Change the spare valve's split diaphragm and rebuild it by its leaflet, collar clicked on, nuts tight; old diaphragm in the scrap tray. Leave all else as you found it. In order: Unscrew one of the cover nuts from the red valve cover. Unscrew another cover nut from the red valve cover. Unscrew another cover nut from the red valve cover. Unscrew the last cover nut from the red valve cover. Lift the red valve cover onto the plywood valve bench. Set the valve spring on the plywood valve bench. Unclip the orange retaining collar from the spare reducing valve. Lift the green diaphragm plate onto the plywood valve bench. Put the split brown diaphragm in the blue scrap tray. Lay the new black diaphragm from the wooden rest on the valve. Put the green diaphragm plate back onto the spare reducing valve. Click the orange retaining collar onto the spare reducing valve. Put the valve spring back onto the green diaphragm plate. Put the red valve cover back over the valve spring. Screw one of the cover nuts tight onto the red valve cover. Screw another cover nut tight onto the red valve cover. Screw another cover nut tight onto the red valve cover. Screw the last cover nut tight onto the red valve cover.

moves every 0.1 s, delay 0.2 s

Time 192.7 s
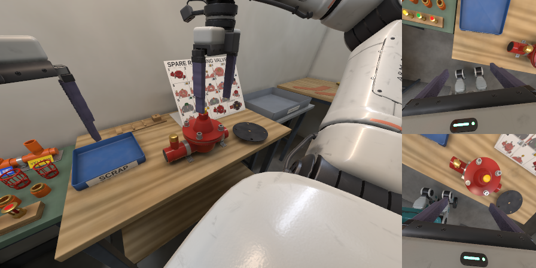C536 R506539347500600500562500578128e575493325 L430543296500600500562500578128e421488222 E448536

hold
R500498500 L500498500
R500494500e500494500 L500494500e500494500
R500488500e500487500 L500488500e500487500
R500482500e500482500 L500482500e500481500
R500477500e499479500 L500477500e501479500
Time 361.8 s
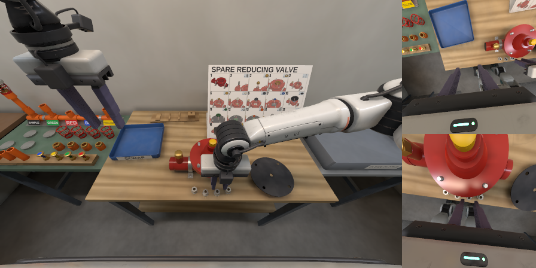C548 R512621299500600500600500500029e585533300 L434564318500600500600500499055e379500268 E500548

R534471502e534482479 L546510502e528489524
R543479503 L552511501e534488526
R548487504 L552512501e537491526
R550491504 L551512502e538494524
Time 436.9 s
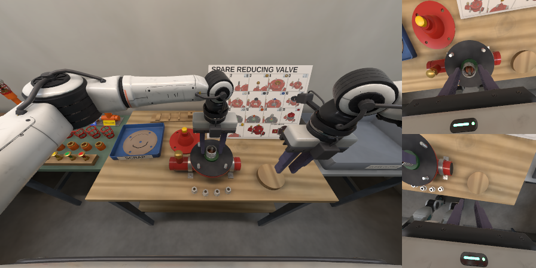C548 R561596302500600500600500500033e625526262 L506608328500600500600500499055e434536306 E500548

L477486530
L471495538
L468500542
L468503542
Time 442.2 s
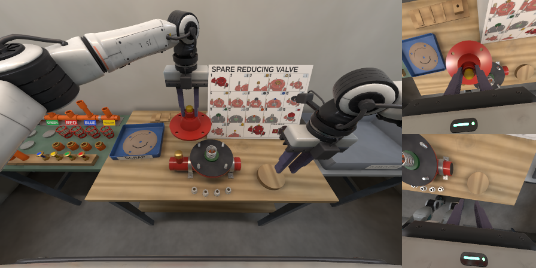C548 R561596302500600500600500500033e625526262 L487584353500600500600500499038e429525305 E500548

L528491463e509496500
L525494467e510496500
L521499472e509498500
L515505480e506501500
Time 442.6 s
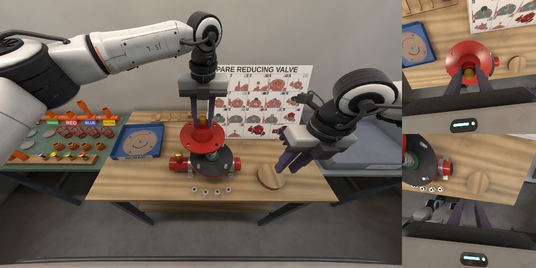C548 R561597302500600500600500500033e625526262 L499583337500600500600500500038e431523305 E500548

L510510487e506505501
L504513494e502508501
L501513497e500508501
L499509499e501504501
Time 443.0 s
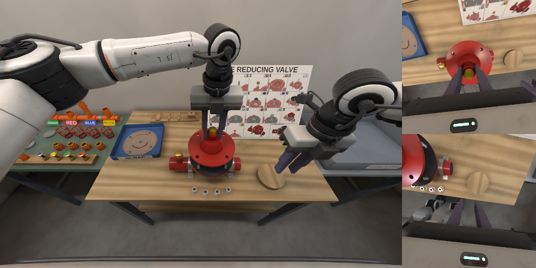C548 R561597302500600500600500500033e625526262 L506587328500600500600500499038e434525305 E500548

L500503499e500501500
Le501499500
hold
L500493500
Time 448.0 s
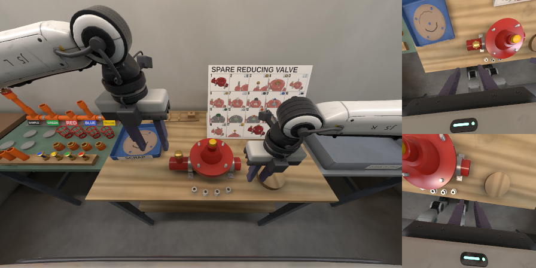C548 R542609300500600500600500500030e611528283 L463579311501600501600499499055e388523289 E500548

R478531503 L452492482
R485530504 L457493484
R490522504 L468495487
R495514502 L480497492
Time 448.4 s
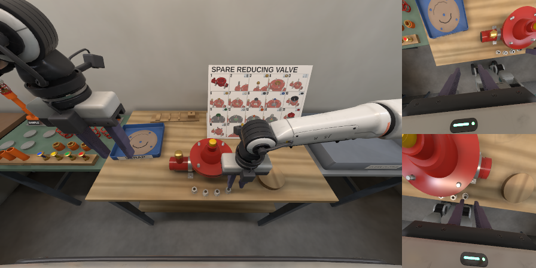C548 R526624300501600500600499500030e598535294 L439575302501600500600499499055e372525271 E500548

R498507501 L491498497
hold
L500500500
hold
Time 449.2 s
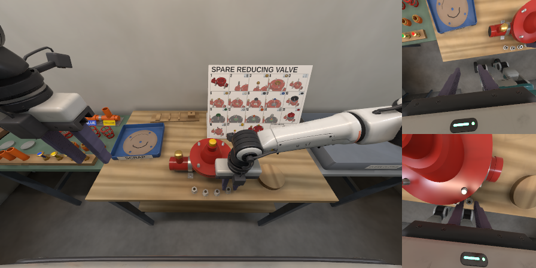C548 R523631302500600500600500500030e594539296 L429574298500600500600500499055e366527262 E500548

R500516500
R500514499
R500509500
R500504500
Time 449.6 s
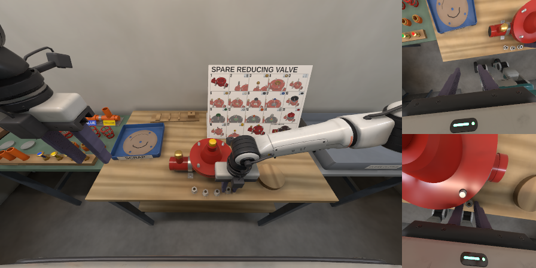C548 R523637301500600500600500500030e593542296 L429574298500600500600500499055e366527262 E500548

hold
hold
R500500500500500500470
hold
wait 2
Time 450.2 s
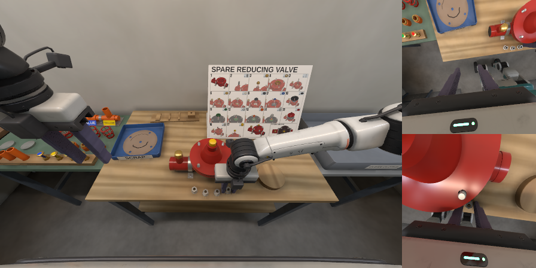C548 R523639301500600500600500500030e593544296 L429574298500600500600500499055e366527262 E500548

hold
hold
R500498500
R500491499
R500481499
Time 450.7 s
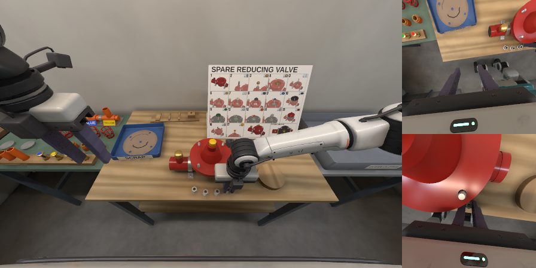C548 R523639301500600500600500500018e593544296 L429574298500600500600500499055e366527262 E500548

R500468498
R500456498
R500450498
R501449499500499500500
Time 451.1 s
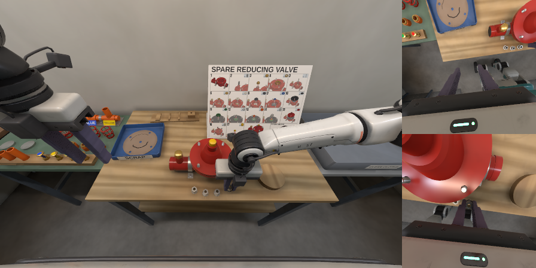C548 R523628301500600500600500500018e595539295 L429574298500600500600500499055e366527262 E500548

R501453505499496500500e502473496
R502461515499493499500
R504474530500487499500
R505486542500481500500
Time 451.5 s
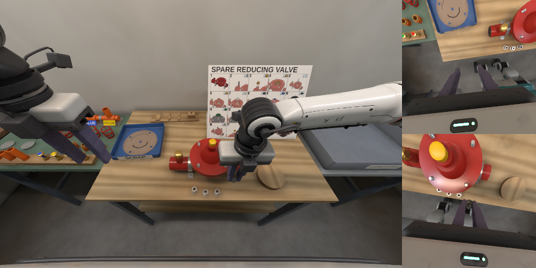C548 R524607302500600500600500504018e597528294 L429574298500600500600500499055e366527262 E500548

R504494548500478500500
R500498548501478500500
R495500546501478500500
R491501542501478500500
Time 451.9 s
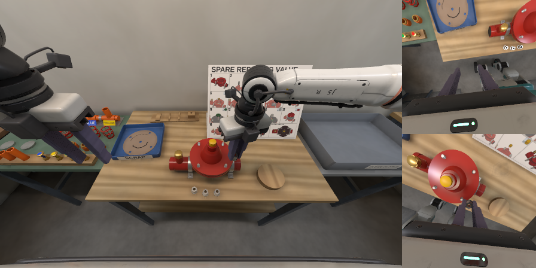C548 R525601320500600499595500531018e596525294 L429574298500600500600500499055e366527262 E500548

R488504536501480500500
R487509528501483500500
R490514517502489500500e486505506
R495518508502495500500e493504503
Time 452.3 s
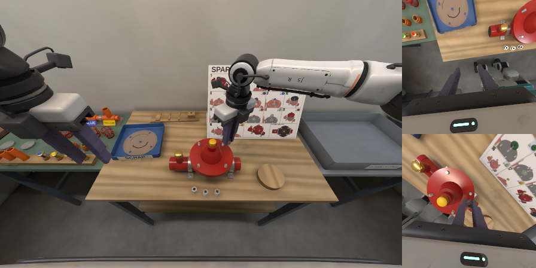C548 R522602335500600499583501556018e587528299 L429574298500600500600500499055e366527262 E500548

R499517503e496505502
R499513501e498506501 L500500500
R499508500e499507501
R500505500e501505500
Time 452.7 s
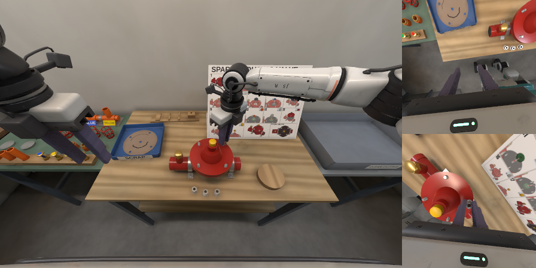C548 R519609340500600500577500564018e583530301 L429574298500600500600500499055e366526262 E500548

hold
hold
hold
hold
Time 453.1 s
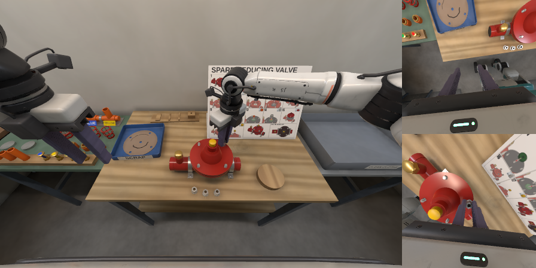C548 R519611340500600500577500564018e582532301 L429574298500600500600500499055e366527262 E500548

R500502500500524500500
R500502500500548500500
R500502500500557500500e499496500
R500502499500558500500
R500502499500558500500
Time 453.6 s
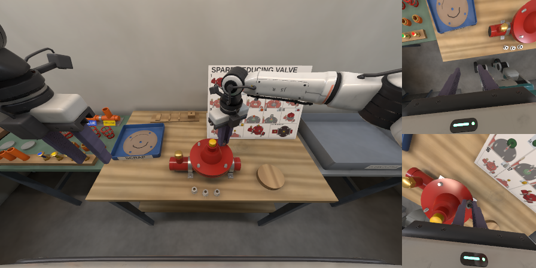C548 R519611340500600500594500535018e582532301 L429574298500600500600500499055e366527262 E500548

R500502499500558500500
R499502499500558500500
R499502500500558500500
R499502500500558500500
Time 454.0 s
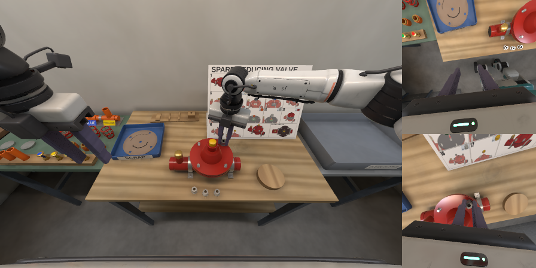C548 R520610340500600500592500462018e582530301 L429574298500600500600500499055e366527262 E500548

R499502500500559500500e499496500
R499502500500559500500
R499502500500558500500
R499502500500558500500
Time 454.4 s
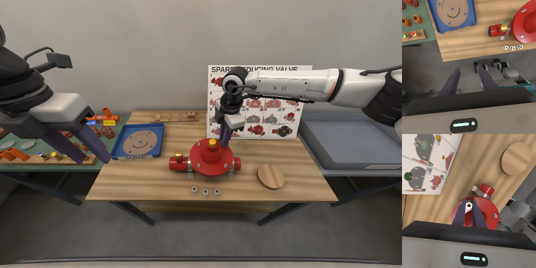C548 R520610340500600500521500402018e582530301 L429574298500600500600500499055e366527262 E500548

R499502501500558500500
R499502501500558500500e498494500
R499502501500559500500
R499502501500559500500
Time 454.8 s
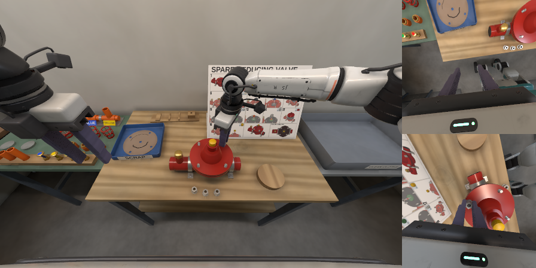C548 R520610340500600500448500415018e582529301 L429574298500600500600500499055e366527262 E500548

R499502501500558500500
R499502501500558500500
R500502501500558500500
R500502501500558500500
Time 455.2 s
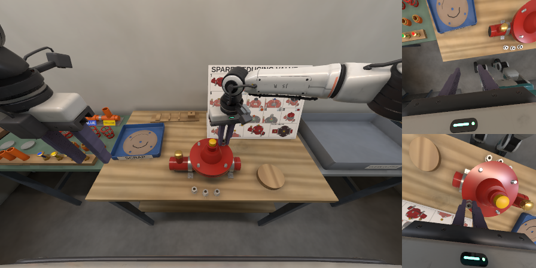C548 R519610340500600500401500484018e581527301 L429574298500600500600500499055e366527262 E500548

R500502501500559500500
R500502501500559500500e497493500
R500502501500558500500
R500502501500558500500
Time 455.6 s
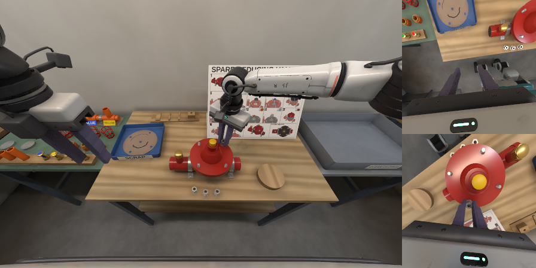C548 R519611340500600500431500572018e581525301 L429574298500600500600500499055e366527262 E500548

R501502501500555500500
R501502500500535500500
R501502500500513500500
hold
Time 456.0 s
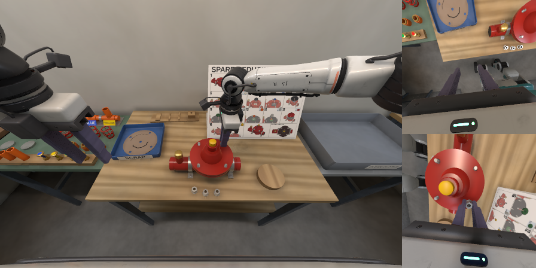C548 R519611340500600500507500600018e580523301 L429574298500600500600500499055e366527262 E500548

hold
R501502500500500500510
R501502500500500500509
hold
hold
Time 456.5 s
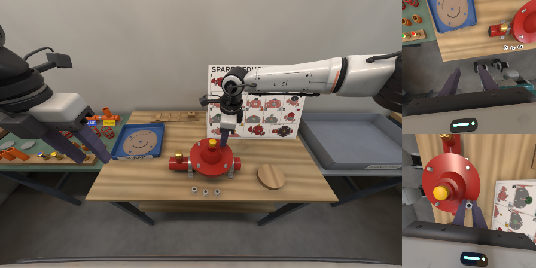C548 R519611340500600500518500598018e580523301 L429574298500600500600500499055e366527262 E500548

R500501500
hold
R500500500500487500500
R500500500500464500500
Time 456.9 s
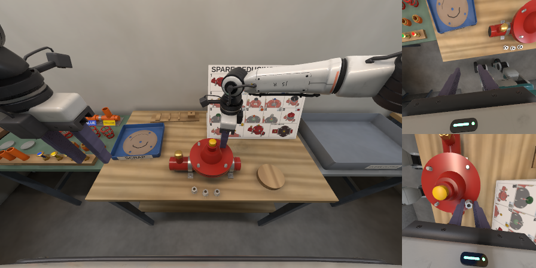C548 R519611340500600500519500598027e580523301 L429574298500600500600500499055e366527262 E500548

R500500500500448500500
R500500500500443500500
R500500500500442500500
R500500500500442500500
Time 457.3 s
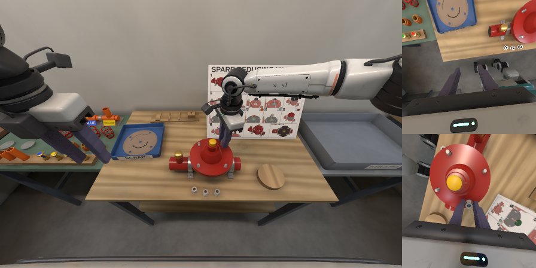C548 R519611340500600500463500593027e581524301 L429574298500600500600500499055e366527262 E500548

R500500500500442500500e500501500
R500500501500442500500
R500499501500441500500
R500500500500441500500
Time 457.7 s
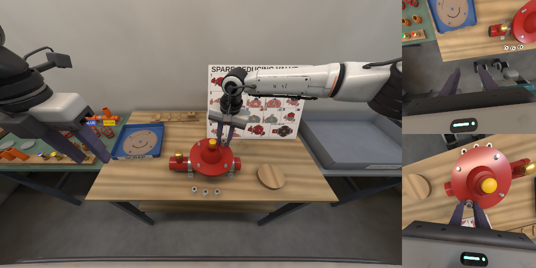C548 R519611340500600500405500532027e581526301 L429574298500600500600500499055e366527262 E500548

R500500500500442500500
R500500500500442500500
R500500500500442500500
R500500500500442500500e500499500
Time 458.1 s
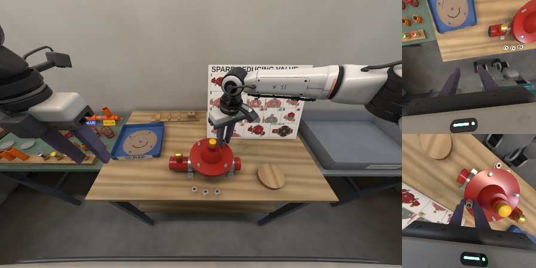C548 R519611340500600500410500457027e581528301 L429573298500600500600500499055e366527262 E500548

R500500500500442500500
R500500500500442500500
R500500500499442500500
R500500500499441500500
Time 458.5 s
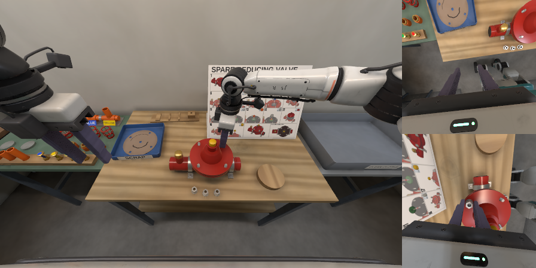C548 R519611340500600500485500401027e582529301 L429574298500600500600500499055e366527262 E500548

R500500500500441500500
R500500500500442500500
R500500500500442500500
R500500500500442500500
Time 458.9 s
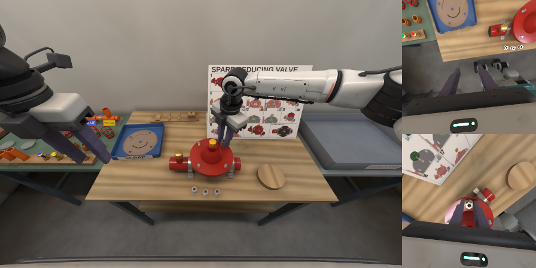C548 R520611340500600500567500426027e582531301 L429574298500600500600500499055e366527262 E500548

R500500500500442500500e500500500
R500500499500442500500
R500500500500455500500
R500500500500478500500
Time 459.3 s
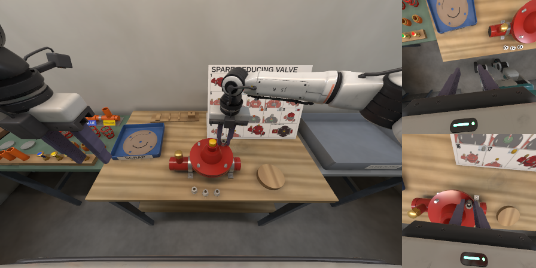C548 R519611340500600500600500492027e582531301 L429574298500600500600500499055e366527262 E500548

R500500500500494500500
hold
hold
R500500500500500500473
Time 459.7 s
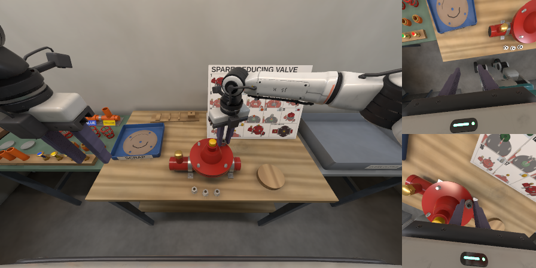C548 R519611340500600500594500533027e583532301 L429574298500600500600500499055e366527262 E500548

hold
hold
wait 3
R500500500500513500500
R500500500500537500500
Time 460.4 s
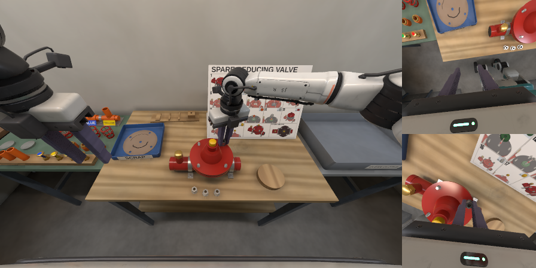C548 R519611340500600500594500533018e583532301 L429574298500600500600500499055e366527262 E500548

R500500500500553500500
R500500500500557500500e499494500
R500500500500558500500
R500500500500558500500
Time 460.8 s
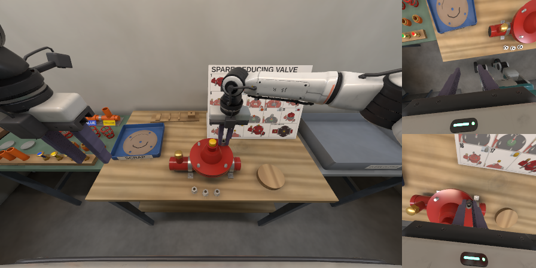C548 R519611340500600500599500487018e583532301 L429574298500600500600500499055e366527262 E500548

R499500500500558500500
R499500500500559500500
R499500500500559500500
R499500500500558500500
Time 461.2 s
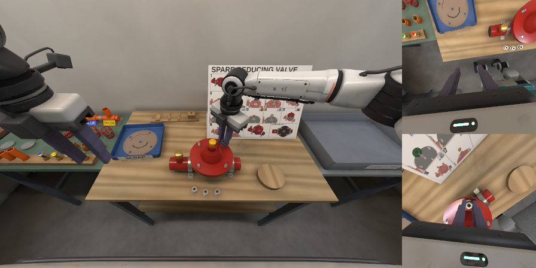C548 R520611340500600500555500416018e582530301 L429574298500600500600500499055e366527262 E500548

R499500500500558500500e499496500
R499500500500558500500
R499500500500559500500
R499500501500559500500
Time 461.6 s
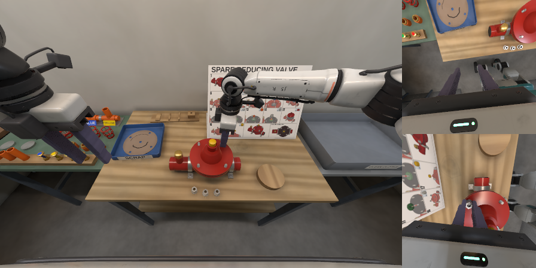C548 R520611340500600500471500404018e582529301 L429574298500600500600500499055e366527262 E500548

R499500501500558500500e498495500
R499500501500558500500
R500500501500559500500
R500500501500558500500
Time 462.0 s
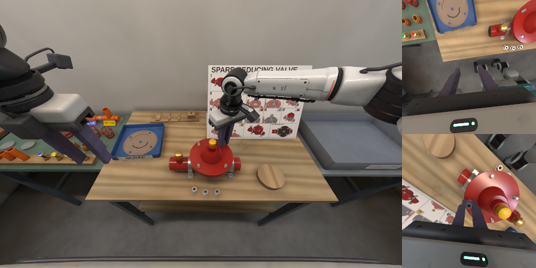C548 R519611340500600500408500461018e581528301 L429574298500600500600500499055e366527262 E500548

R500500501500558500500
R500500501500559500500e498494500
R500500501500559500500
R500500501500558500500
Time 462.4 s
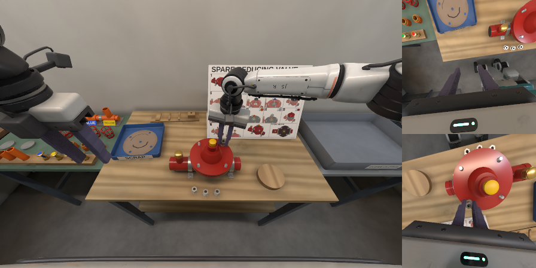C548 R519611340500600500411500546018e581527301 L429574298500600500600500499055e366527262 E500548

R500500501500558500500
R500500501500558500500
R500500500500546500500
R500500500500523500500
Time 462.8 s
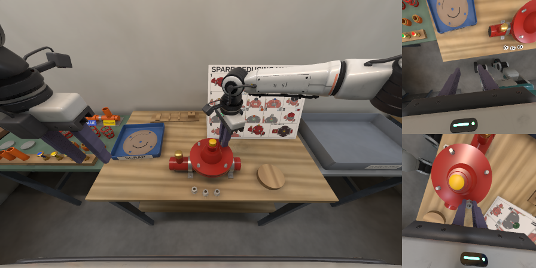C548 R519611340500600500467500595018e581524301 L429574298500600500600500499055e366527262 E500548

hold
hold
R500500500500499500510
R500500500500499500509
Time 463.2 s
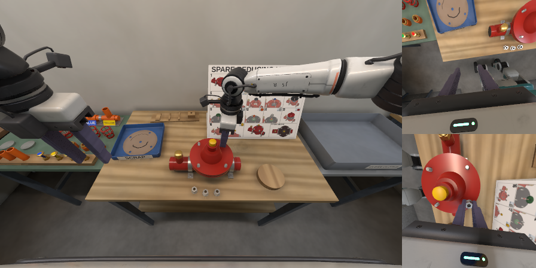C548 R519611340500600500520500598018e580524301 L429574298500600500600500499055e366527262 E500548

hold
hold
R500500500500496500500
R500500500500476500500
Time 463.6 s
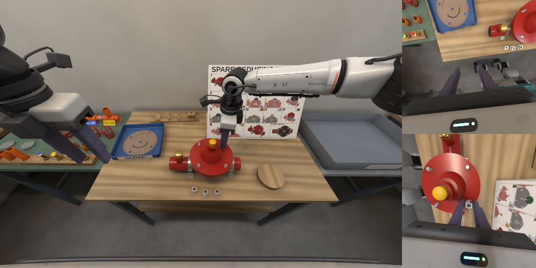C548 R519611340500600500519500598028e580524301 L429574298500600500600500499055e366527262 E500548

R500500500500455500500e500501500
R500500500500444500500
R500500500500442500500
R500500500500442500500
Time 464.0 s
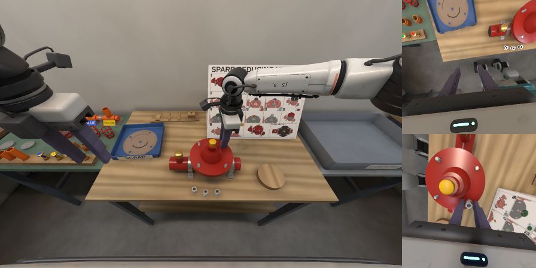C548 R519611340500600500484500599028e581524301 L429574298500600500600500499055e366527262 E500548

R500500500500442500500
R501500500500442500500
R500500500500442500500
R500500500500441500500e500500500
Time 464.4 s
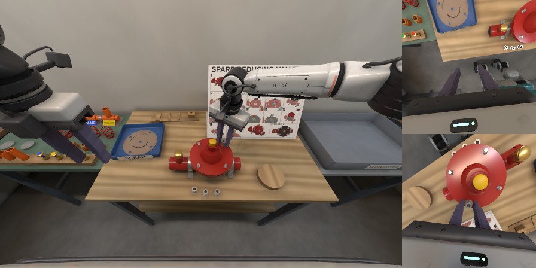C548 R519611340500600500414500552027e581526301 L429574298500600500600500499055e366527262 E500548

R500501500500441500500
R500500500500442500500
R500500500500442500500
R500500500500442501500
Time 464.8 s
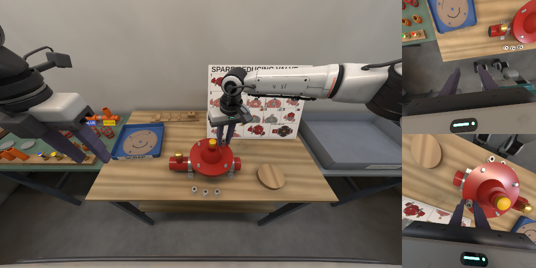C548 R519611340500600500406500467027e581527301 L429574298500600500600500499055e366527262 E500548

R500500500500442501500
R501500500500442500500
R500500500500442500500
R500500500500442500500e500500500
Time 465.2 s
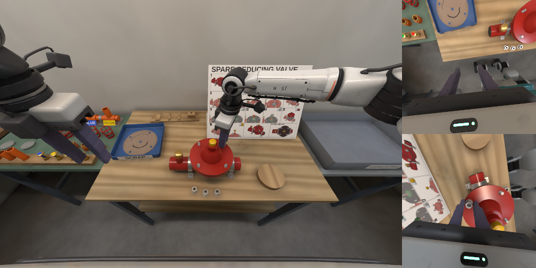C548 R519611340500600500464500407027e582529301 L429574298500600500600500499055e366527262 E500548

R500500500500441500500
R499500500500441500500
R500500500500442500500
R500500500500442500500
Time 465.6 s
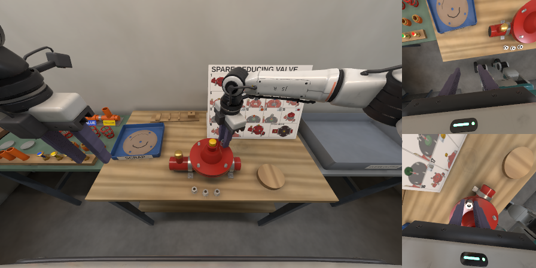C548 R520611340500600500538500408027e582530301 L429574298500600500600500499055e366527262 E500548

R500500500500442500500
R500500500500442499500e499498500
R500500500500446499500
R500500500500466500500
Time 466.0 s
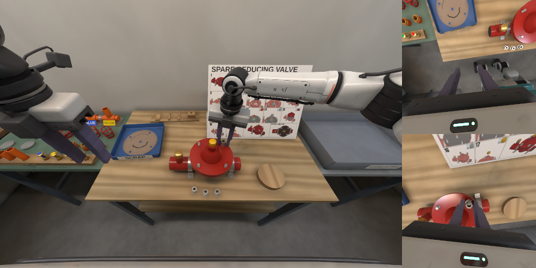C548 R519611340500600500598500481027e583532301 L429574298500600500600500499055e366527262 E500548

R500500500500487500500
R500500500500498500500
hold
R500500500500501500473
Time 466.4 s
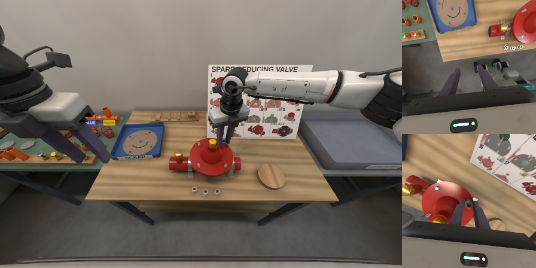C548 R519611340500600500594500533027e582531301 L429573298500600500600500499055e366527262 E500548

hold
R500500500500500500500
hold
hold
